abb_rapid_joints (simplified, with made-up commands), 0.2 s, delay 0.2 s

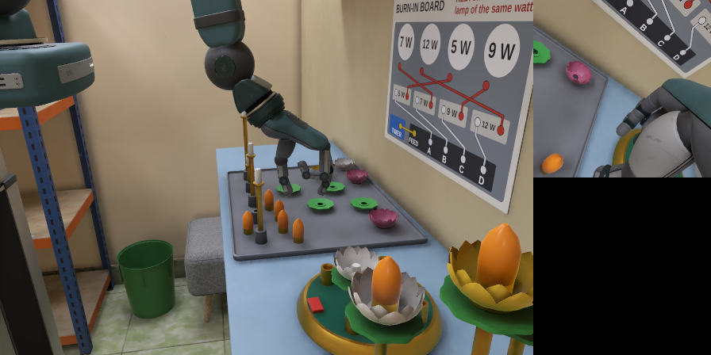R joints 16 46 125 -29 0, 520 -113 927, 0 0 -100, 96 -27 0, 25, tips 15 19 125, 15 75 125, 6 43 74. Torso joints 790. Base. Camera 371 -736 1193, 12 92 -36, 99 -15 -3
MoveAbsJ [15.6,46.4,125.2,-28.6,-0.2], v10, fine, tool0;
g_MoveTo 25.1;
Set_thumb [15.3,18.8,124.7];
Set_index [15.4,74.6,125.1];
Set_middle [6.3,43.3,74.2];
Set_torso [789.6];
Set_base [0.0,0.0,0.0];

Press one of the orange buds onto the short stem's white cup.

MoveAbsJ [4.2,51.1,126.9,-34.9,0.0], v300, fine, tool0;
g_MoveTo 25.8;
Set_thumb [15.4,18.6,125.0];
Set_index [15.3,75.6,125.1];
Set_middle [6.2,43.4,74.5];
